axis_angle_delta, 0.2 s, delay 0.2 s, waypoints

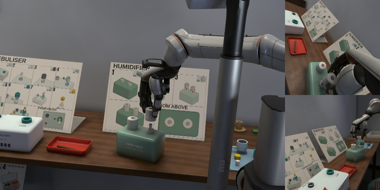R 391 312 185, 0 0 -100, 91 41 0, 30, tips 23 41 176, 34 92 178, 9 92 178, -15 61 79, -31 60 72. Camera -992 379 688, 95 -2 -31, -1 -100 5

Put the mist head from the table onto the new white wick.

position: 0.0 0.0 -3.3; rotation: -0.57 0.08 0.82 0.2; gripper: 1.6; thumb: 0.2 1.8 -0.5; index: -0.2 -0.8 -0.2; middle: 0.0 -0.9 -0.4; ring: 0.1 0.0 0.0; little: 0.1 -0.1 0.1
